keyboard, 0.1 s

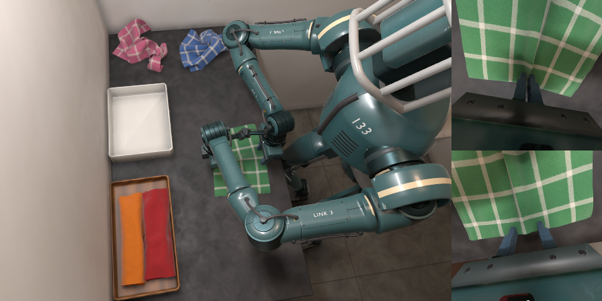R 183 1047 468, -9 100 -2, -18 0 98, 42. L 36 1048 440, 8 100 2, 17 1 -99, 5. Camera 1063, 5 91 42, 100 -6 0

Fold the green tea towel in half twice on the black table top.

R> f2 L> r1
